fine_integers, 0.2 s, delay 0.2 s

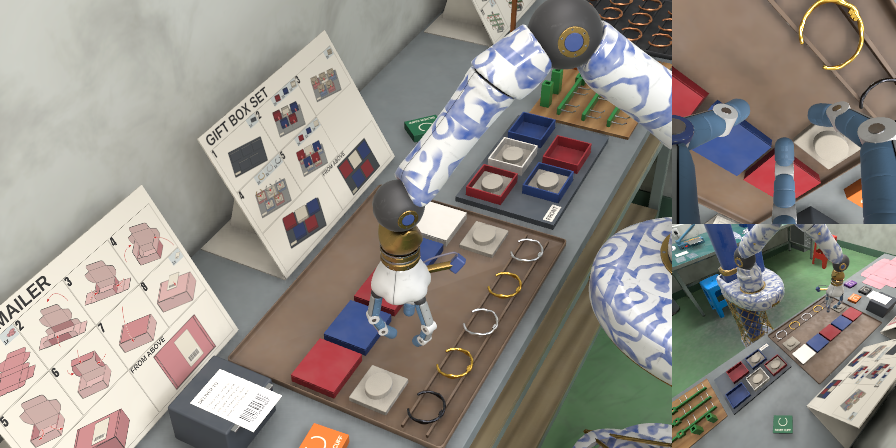R 462 267 71, 0 -2 -100, -23 97 -2, 44, tips 0 -41 146, 27 16 147, -15 9 147. Base. Camera -44 1222 1172, 42 -65 -63, -86 -50 -6
46172,26657,7105,3562,-31210,328,4414,0,-4112,14614,2750,1599,14672,-1477,896,14688,0,0,0

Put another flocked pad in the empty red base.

46934,35810,5970,3586,-31323,110,4421,0,-4095,14612,2790,1607,14591,-1482,909,14685,-1,-19,0
